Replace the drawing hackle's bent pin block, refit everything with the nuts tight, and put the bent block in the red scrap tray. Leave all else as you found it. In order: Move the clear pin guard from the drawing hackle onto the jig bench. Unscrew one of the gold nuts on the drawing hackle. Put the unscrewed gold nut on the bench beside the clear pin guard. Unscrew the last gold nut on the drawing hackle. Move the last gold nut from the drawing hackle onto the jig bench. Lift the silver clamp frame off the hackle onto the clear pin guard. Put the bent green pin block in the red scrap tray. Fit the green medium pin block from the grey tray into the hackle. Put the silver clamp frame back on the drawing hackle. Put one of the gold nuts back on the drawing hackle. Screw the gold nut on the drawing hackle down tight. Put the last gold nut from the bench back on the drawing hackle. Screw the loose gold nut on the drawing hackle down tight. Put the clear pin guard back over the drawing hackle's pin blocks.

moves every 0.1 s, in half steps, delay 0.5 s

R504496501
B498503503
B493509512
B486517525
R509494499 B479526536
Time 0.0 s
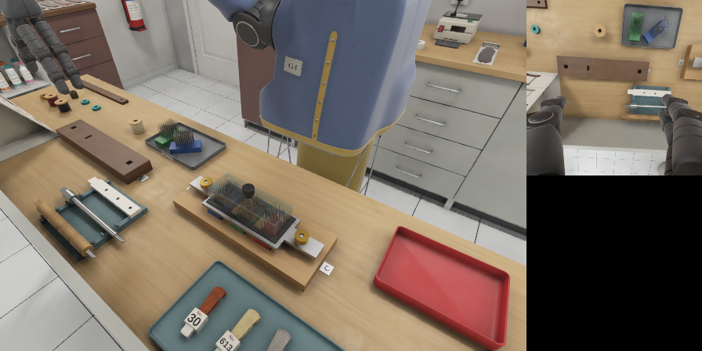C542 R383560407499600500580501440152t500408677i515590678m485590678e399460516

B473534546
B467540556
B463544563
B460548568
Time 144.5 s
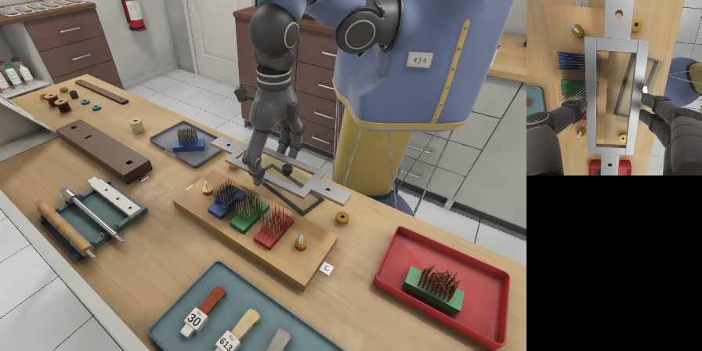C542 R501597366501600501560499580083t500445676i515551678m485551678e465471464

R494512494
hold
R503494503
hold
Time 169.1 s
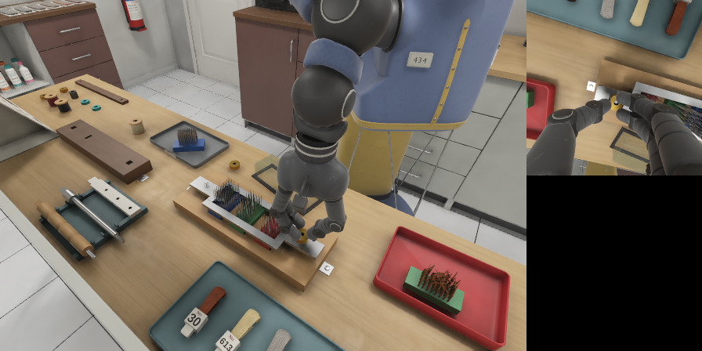C542 R519606334500600500423499564007t500484677i515512677m485514677e480473426

R496516501500592500500i500508503
R495516503499596502500
R494516505499598502500
R494516506499598502500i500507503
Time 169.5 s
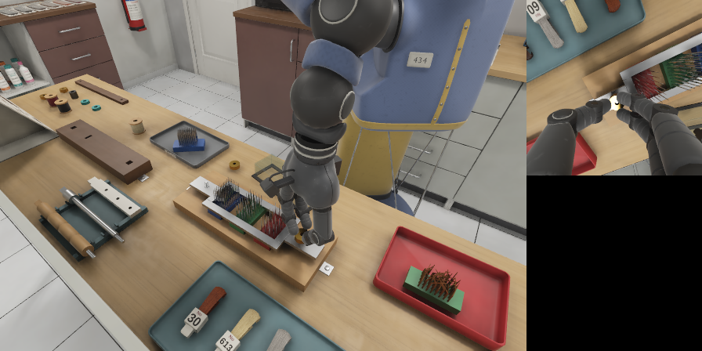C542 R519606334500600500476500597008t500484677i515513677m485515678e476478426

R494516506499600502500e471540499
R496516507499600502500
R495516509499600502500i500507503
R497518510501598504500i500507503
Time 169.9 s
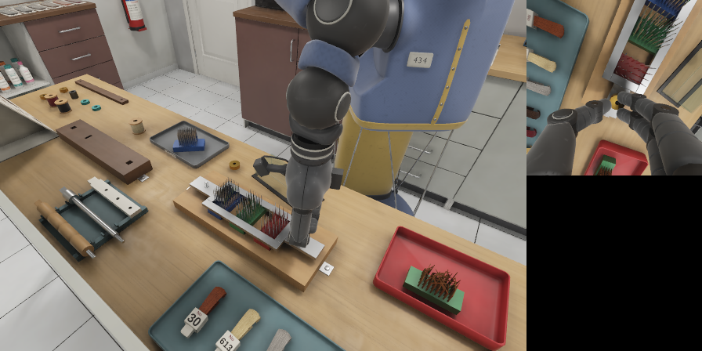C542 R518606334501600501552499586008t500484677i515514678m485515678e473481426

R499518510501598503500i500507503
R499518510501600503500e483532495
R499518510503598503500e483532493
R501518509503596503500e488528492
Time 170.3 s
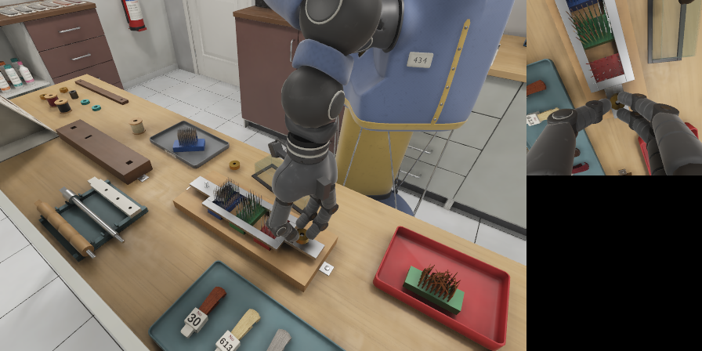C542 R517606334501600500593499537009t500484677i515515678m485516678e468486428

R501518509503596503500e490524491
R503518509503596503500e490524491
R504518508503596503500i500507503
R504518508504596501500
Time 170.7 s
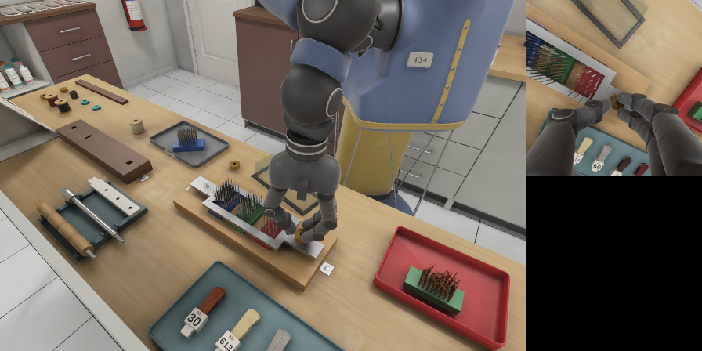C542 R517606335501600499594499466009t500484677i515515678m485515678e465491428

R505518506504596501500
R505518506504596501500e493524487
R505518506504594501500e491528487
R505518504504590499500i500508503m500504503
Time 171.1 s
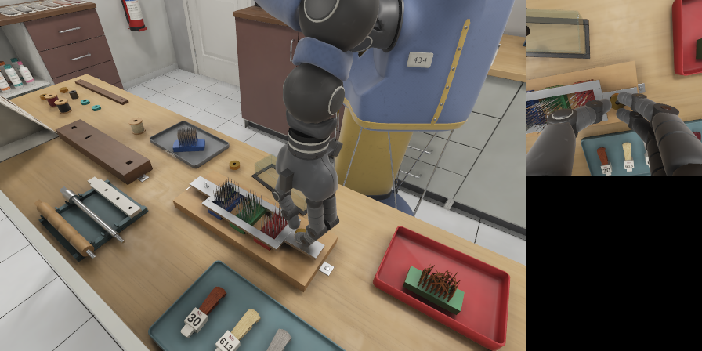C542 R518606336501600499549499413008t500484677i515515678m485514678e463494428

R503518505504560499500
R501518504502524501500
Rm500505503
Rm500506503
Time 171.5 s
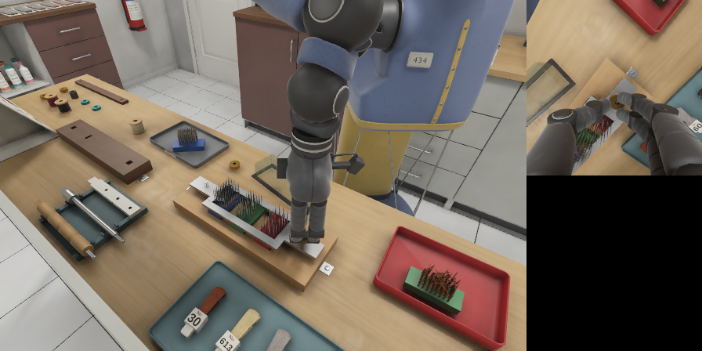C542 R519606336500600499473499404008t500484677i515514678m485514678e462497427

R500516506504502499500
R501504504m500507503e505494497
R501494504503498499500i500508503e513474504
R499490504503466499500m500507502
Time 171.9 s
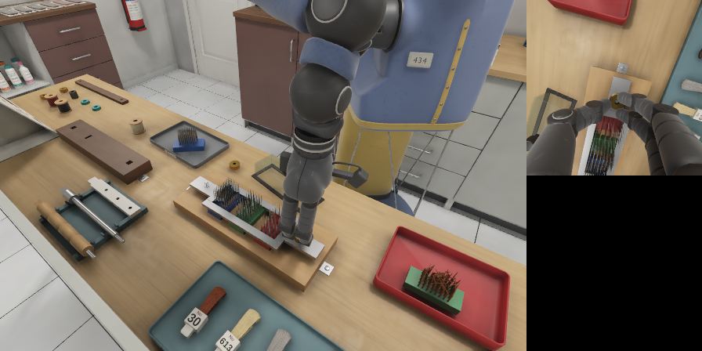C542 R519606336500600498456498410007t500484677i515514678m485513678e462497427

R499490504500430500500
R497492503500414500500i500496499m500498499e499498502
R497494503500412500500i500494498m500495498e496504501
R497498501500412500500i500493497
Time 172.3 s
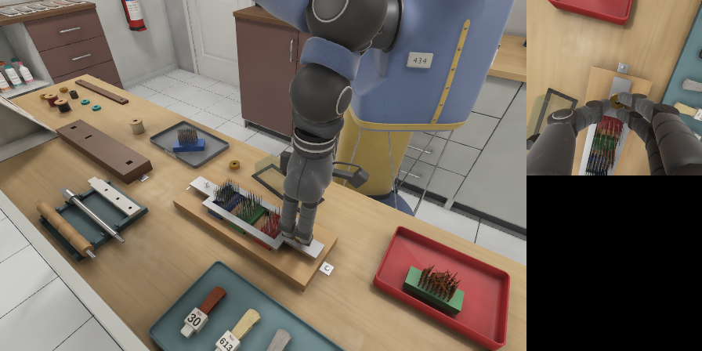C542 R519606336500600500457500410010t500484677i515517679m485515679e463494427

R498496499500412500500i500496498
R498496499500410500500e504492499
R498498499498408499500
R499498497498408499500
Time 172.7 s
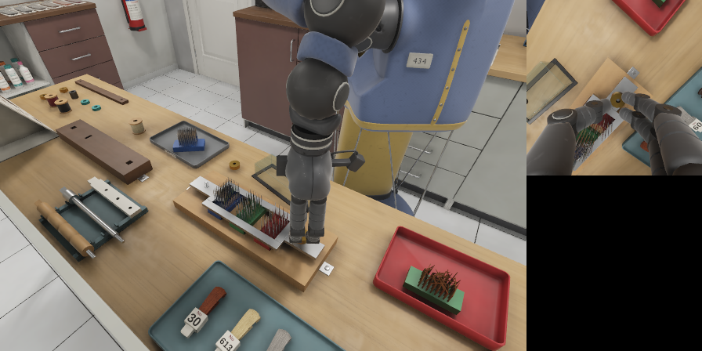C542 R518605337500600500523500403011t500484677i515518679m485517679e464492428

R499496497500408500500
R501498498499406502500e510490495
R501498496497404501500
R501498496498404499500
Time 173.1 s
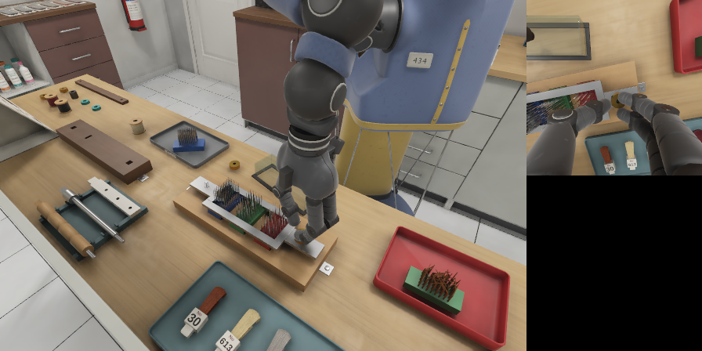C542 R517605336500600500574500433009t500484677i515515678m485515678e466489429

R503496497500404500500
R505496497500404500500
R506496495500404500500e513488493
R505498497498404499500
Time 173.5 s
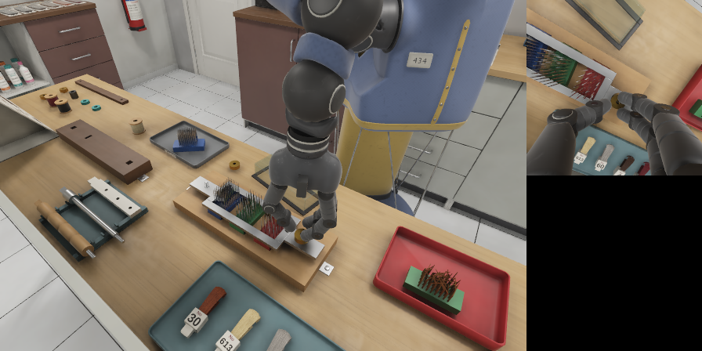C542 R516605335500600500600500508009t500484677i515515678m485515678e469485429

R506498500498402499500
R506496500498402499500
R508496500498404499500
R508498502499404502500e519484493
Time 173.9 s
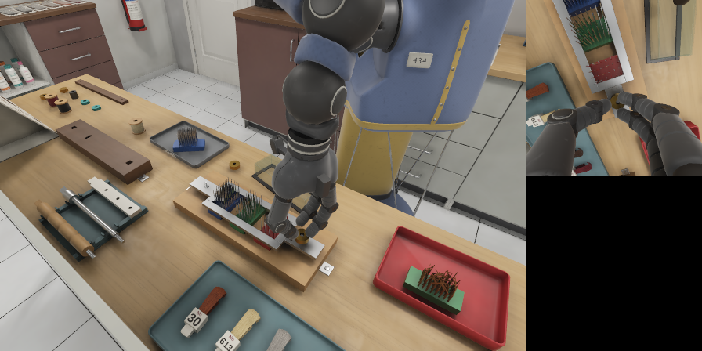C542 R517605334500600501575500566009t500484677i515515678m485515678e473480428

R508496502499404502500
R508496502498404499500
R507496504498402499500
R505498506500400500500
